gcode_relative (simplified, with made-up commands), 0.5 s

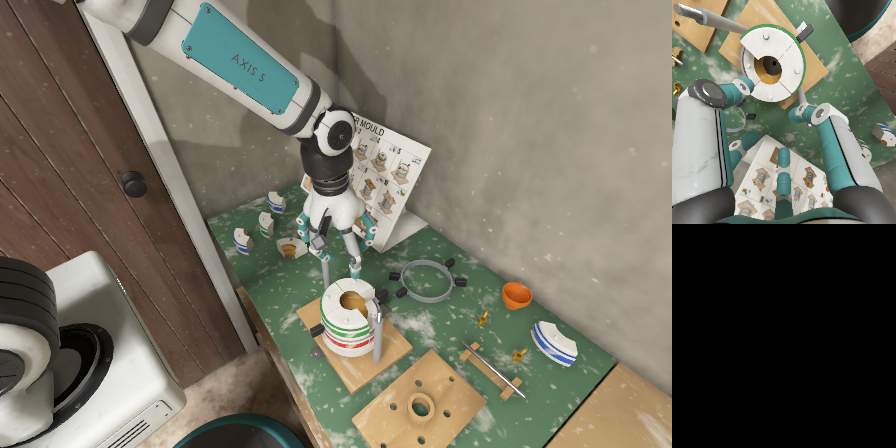R 497 -52 203, 5 0 -100, 34 94 1, 107, tips 0 -66 147, 22 -7 147, 45 62 147, -25 34 147, -41 -13 147. Base. Camera 207 -376 645, 50 56 -66, 71 -70 -6

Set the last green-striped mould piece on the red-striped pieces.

G91 G1 X13.4 Y78.7 Z8.0 A-0.1 B-0.8 C-42.5 S107.6
